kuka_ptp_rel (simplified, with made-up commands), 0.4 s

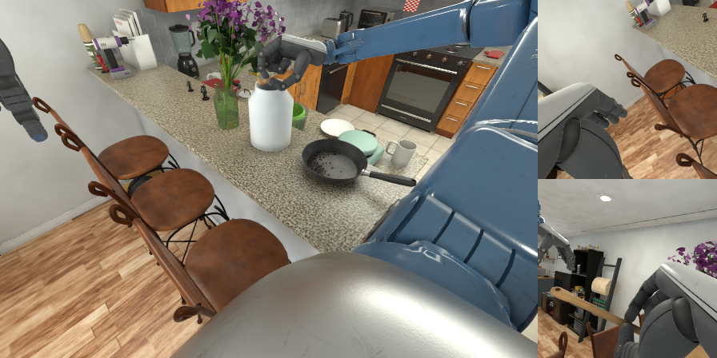R joints 9 113 -30 94 23 60 103, 605 -552 300, 17 75 -64, 76 31 57, 0, tips 25 55 154, 26 80 156, 9 64 89, -14 61 79, -31 59 72. L joints 109 23 -79 103 75 -97 77, 695 -35 366, 0 0 -100, -100 0 0, 136, tips 21 15 175, 30 -149 177, 6 -149 178, -18 -150 173, -40 -147 146. Torso joints 554. Camera 116 -64 572, 51 -52 -69, -71 -70 0

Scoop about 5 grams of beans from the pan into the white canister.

R: PTP_REL {A1 0.61, A2 12.53, A3 -4.77, A4 6.13, A5 -9.02, A6 2.37, A7 0.92}
L: PTP_REL {A1 0.07, A2 -0.16, A3 0.00, A4 -0.05, A5 0.02, A6 -0.10, A7 0.08}
